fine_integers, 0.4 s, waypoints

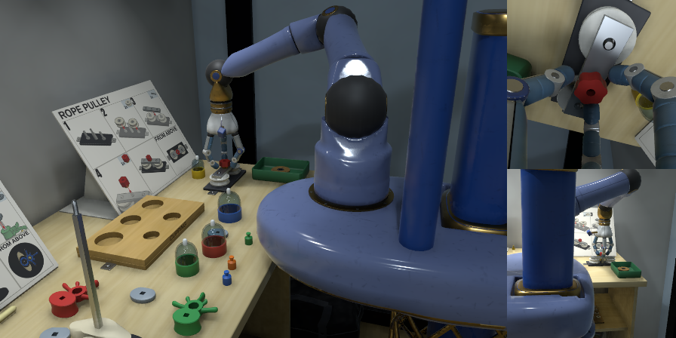R 454 -298 59, 1 -1 -100, 99 -13 1, 39, tips 0 -27 147, 24 13 147, -24 14 147. Base. Camera -30 780 494, 32 -87 -36, -94 -33 -3
45425,-29786,5933,23506,20637,-39,3913,0,-2744,14707,2390,1344,14699,-2405,1403,14681,0,0,0

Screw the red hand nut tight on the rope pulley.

45389,-29756,5868,12656,28619,-64,3926,0,-2753,14706,2453,1414,14698,-2397,1393,14696,29,-26,-2
